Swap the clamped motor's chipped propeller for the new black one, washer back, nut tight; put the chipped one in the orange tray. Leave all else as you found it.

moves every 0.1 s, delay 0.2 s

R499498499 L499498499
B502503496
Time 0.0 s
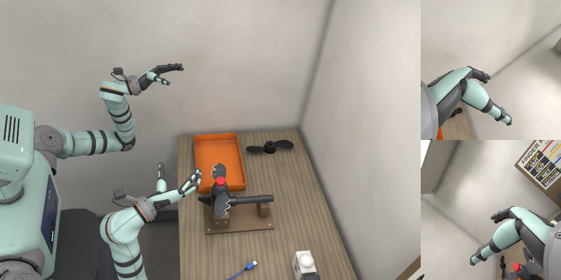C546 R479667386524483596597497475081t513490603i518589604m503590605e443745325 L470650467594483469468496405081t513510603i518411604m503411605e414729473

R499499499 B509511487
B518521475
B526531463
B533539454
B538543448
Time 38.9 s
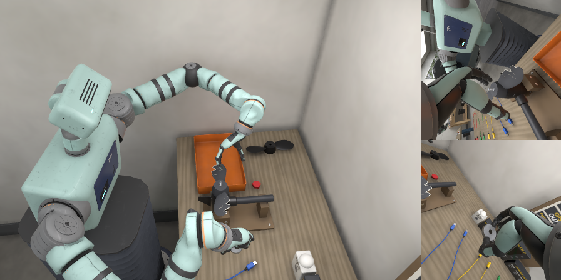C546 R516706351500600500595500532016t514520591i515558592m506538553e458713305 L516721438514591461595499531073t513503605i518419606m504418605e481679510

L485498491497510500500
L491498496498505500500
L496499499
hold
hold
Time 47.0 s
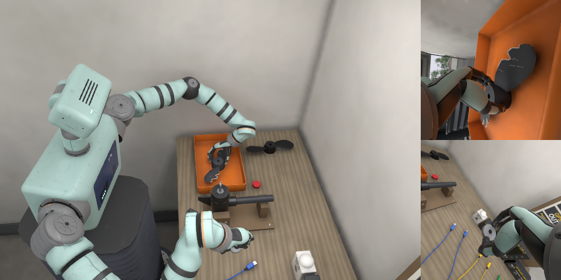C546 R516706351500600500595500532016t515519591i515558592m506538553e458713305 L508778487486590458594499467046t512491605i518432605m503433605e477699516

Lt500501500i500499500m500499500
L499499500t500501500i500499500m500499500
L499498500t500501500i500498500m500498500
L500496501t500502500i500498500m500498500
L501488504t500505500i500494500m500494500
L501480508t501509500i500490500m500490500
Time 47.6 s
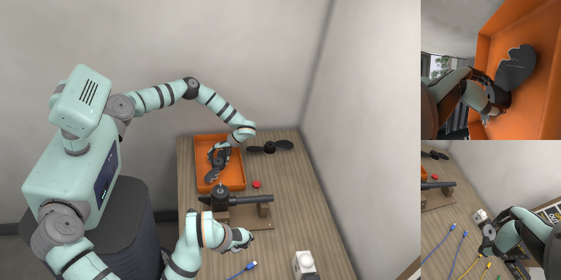C546 R516707351500600500595500532016t515519591i515558592m506538553e458713305 L508778487486590458594499467051t511494605i518430605m503430605e477699516

L502475511501501499500t501508500i500491500m500490500
L504473512503503499500
L509477510506507498500i500498500
L515484508510511496500
L519489507512513494500
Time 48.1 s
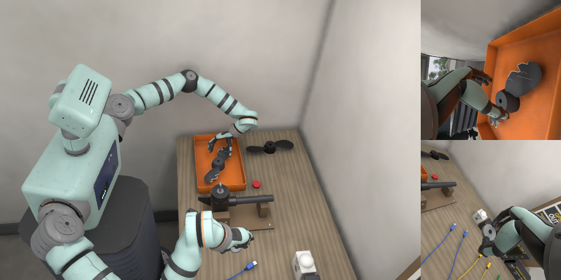C546 R516706351500600500595500532016t515519591i515558592m506538553e458713305 L510767493486591461593499463072t512503605i518419605m503419605e476692518

L521492507512513494500
L522494506511513493500
L522496506511513492500
L522498506511513492500
L522499506511513491500
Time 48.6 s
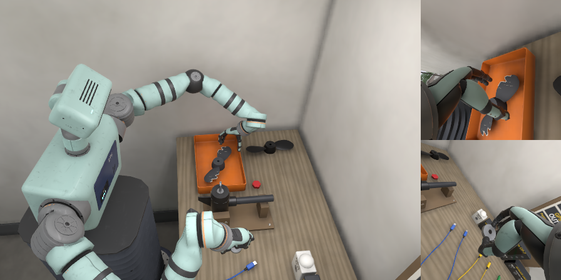C546 R516707351500600500595500532016t515519591i515558592m506538553e458713305 L522763498490598483582498442072t512504605i518419605m503419605e482687510

L522498506510513491500
Rt500512496 L522498506510513490500
L522499506510513489500
L521499507509513489500
L521499507508513489500
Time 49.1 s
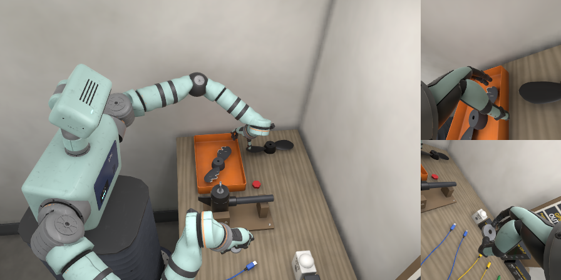C546 R516706351500600500595500532016t515519591i515558592m506538553e458713305 L535763502505600503565499424072t512504605i518419605m503419605e485685504

L521499506507513489500
L521499506507513488500
L521500507506513488500
L521500507505513488500
L520499507505512488500
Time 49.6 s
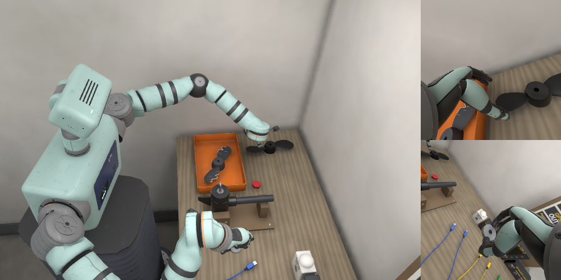C546 R516706351500600500595500532016t514519591i515558592m506538553e458713305 L548762506527595513545500411072t512504605i518419605m503419605e486686503

L516499506504510490500
L510500504502507492500
L505499501501504495500
L501498500
hold
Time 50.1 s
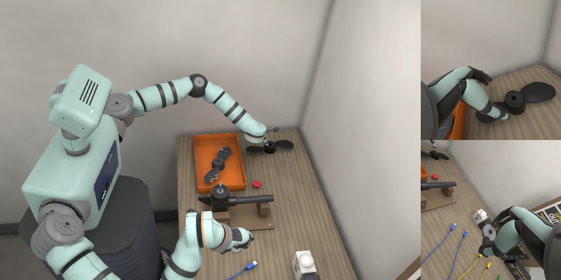C546 R516706351500600500595500532016t514519591i515558592m506538553e458713305 L558763509545588513528500404072t512504605i518419605m503419605e485688505

hold
L504507501500501500500
L510515503500503500500
L513522503500504500500
L514524503500503500500
L511520503500502500500
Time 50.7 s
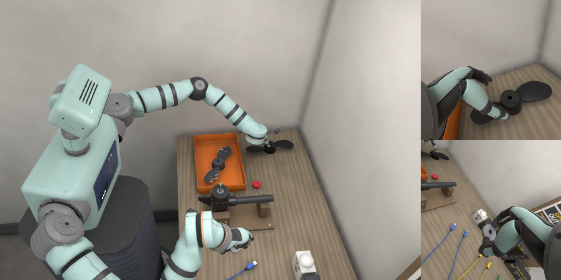C546 R516706351500600500595500532016t514519591i515558592m506538553e458713305 L560766510545588512526500403072t512504605i518419605m503419605e486691503

L507514501
L505511501
L503508501
L501504500
hold
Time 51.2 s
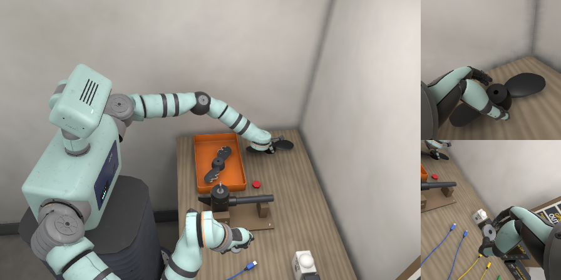C546 R516706351500600500595500532016t514519591i515558592m506538553e458713305 L567777511545589510523500403072t512504605i518419605m503419605e488703495

hold
hold
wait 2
L498497500
hold
hold
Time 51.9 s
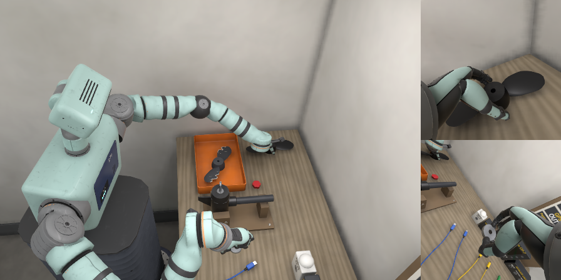C546 R516706351500600500595500532016t514519591i515558592m506538553e458713305 L567779511546588510523500403072t512504605i518419605m503419605e488705494

hold
L498498501t500495500i500505500m500505500
Lt500489500i500511500m500511500
Lt500489500i500511500m500512500
Lt500490500i500510500m500511500
Lt500497500i500504500m500505500
Lt500501500i500500499m500501500
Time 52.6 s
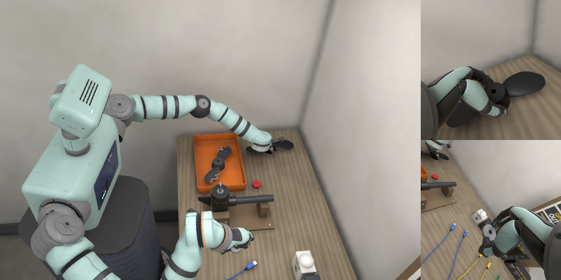C546 R516706351500600500595500532016t514519591i515558592m506538553e458713305 L567778511546588510523500403054t512495605i518428606m503428605e488704494

L498498500t500491499i500504499m500503499
Lt501480498i499511499m500506499
Lt501475496i499515498m500508498
Lm500509498
Lt501475495i500517497m501512497
Lm501512498
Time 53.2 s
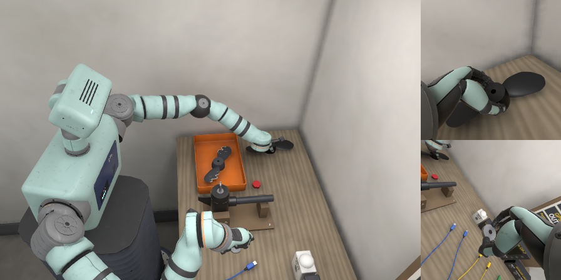C546 R516706351500600500595500532016t514519591i515558592m506538553e458713305 L567778512546588511523500403046t513491605i518433605m503431605e488704494

hold
L498496500i499516497
L498488499
L497478497500498499500
L491468489500492499500
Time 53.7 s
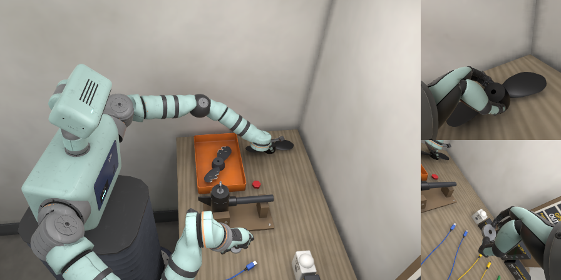C546 R516707351500600500595500532016t514519591i515558592m506538553e458713305 L567778512545588510523500403046t512491604i518434605m504432606e488704495

L485461479500487500500
L480459471500485501500
L477462466500484501500t502476496i499514498m500510498
L476464464500483500500
L476465463500483500500
